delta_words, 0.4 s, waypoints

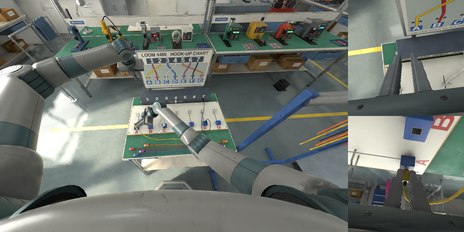R -270 736 441, -71 71 -6, 8 -1 -100, 13. L -236 478 652, -4 88 47, 100 0 7, 19. Base. Head 0 54. Camera 1595, 0 82 58, 100 0 0

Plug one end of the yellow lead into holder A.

R down 5 tipright 1 close 13 L left 1 down 1 away 1 tipaway 0 B500500500 E500500
